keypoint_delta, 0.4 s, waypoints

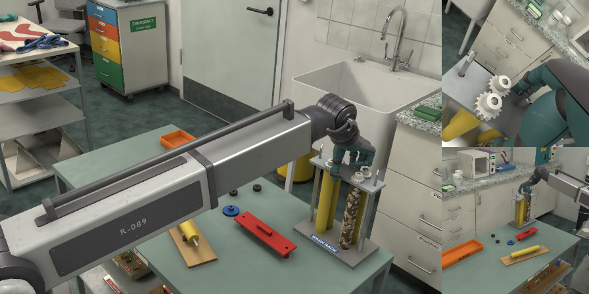R 325 594 941, 0 100 0, 76 0 65, 61, tips 15 8 122, 23 84 123, 7 85 122, -9 31 79, -19 32 71. Base. Camera 818, 1 49 87, 100 -2 0

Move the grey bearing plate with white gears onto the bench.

R500500500507500505494500495t500505500i500498500m500499500r500500500l500500500 B500500500
